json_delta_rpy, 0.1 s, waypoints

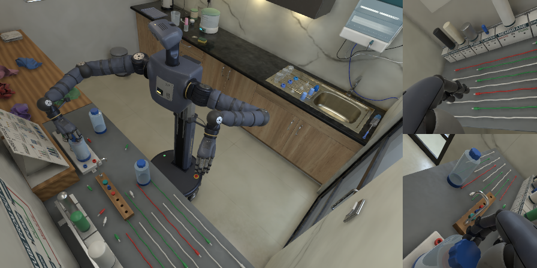R 575 -267 1067, 0 0 -100, -8 100 0, 40, tips 15 18 124, 24 72 126, 6 73 125, -10 41 63, -21 39 57. L 359 429 1211, 0 0 -100, -94 -34 0, 96, tips 15 12 123, 21 -106 124, 4 -106 125, -13 -107 122, -28 -104 102. Base. Camera 915 702 2079, -60 -31 -74, -56 82 11

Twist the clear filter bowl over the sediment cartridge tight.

{"right": {"position": {"x": -0.3, "y": 0.3, "z": 0.7}, "rotation": {"roll": 0.0, "pitch": 0.1, "yaw": -23.7}, "grip": 0.26, "thumb": {"thumb_x": 4.0, "thumb_y": 31.7, "thumb_z": -8.9}, "index": {"index_x": -2.1, "index_y": -17.0, "index_z": -4.0}, "middle": {"middle_x": 0.1, "middle_y": -17.1, "middle_z": -5.0}, "ring": {"ring_x": 0.0, "ring_y": 0.1, "ring_z": -2.1}, "little": {"little_x": 0.7, "little_y": 0.6, "little_z": -2.0}}, "left": {"position": {"x": 1.1, "y": 0.5, "z": 0.2}, "rotation": {"roll": 0.1, "pitch": 0.0, "yaw": -0.1}}}
